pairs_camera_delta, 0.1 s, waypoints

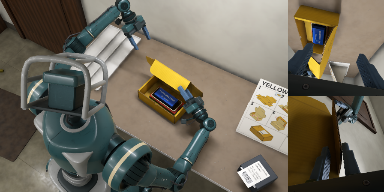R 178 -37 1410, -54 -82 19, -54 17 -82, 22. L -9 -268 1503, 43 75 50, 67 -64 38, 80. Base. Camera 1366, -4 -54 -84

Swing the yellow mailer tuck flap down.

R: position x=+0 y=+0 z=+1 rotation rx=-0.3 ry=+0.0 rz=+0.2 grip=+8 | L: position x=+0 y=+1 z=+1 rotation rx=+0.1 ry=-0.1 rz=+0.0 | base forward=+0 left=-1 turn_left=+0.0
